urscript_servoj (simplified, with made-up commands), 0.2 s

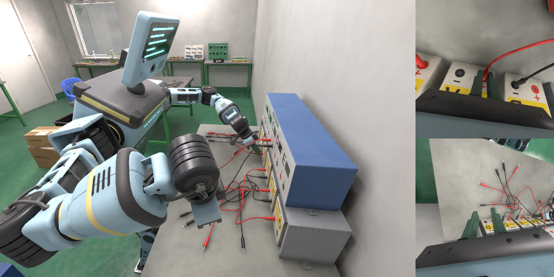R joints 134 73 -83 91 113 -103 2, 475 -429 1066, 3 34 -94, -38 88 30, 28. L joints 113 33 -98 90 52 -63 70, 667 165 843, 58 -1 -82, -1 100 -2, 11. Torso joints 378. Base. Camera 529 -728 1444, -13 85 -51, 99 14 -3
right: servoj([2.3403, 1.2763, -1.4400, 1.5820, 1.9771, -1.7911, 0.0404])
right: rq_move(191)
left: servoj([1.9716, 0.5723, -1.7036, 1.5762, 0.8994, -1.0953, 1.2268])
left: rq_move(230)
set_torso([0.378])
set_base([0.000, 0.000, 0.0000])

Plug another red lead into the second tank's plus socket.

left: servoj([1.9703, 0.5742, -1.7040, 1.5832, 0.8829, -1.0946, 1.2381])
left: rq_move(191)
set_base([0.000, 0.000, 0.0002])
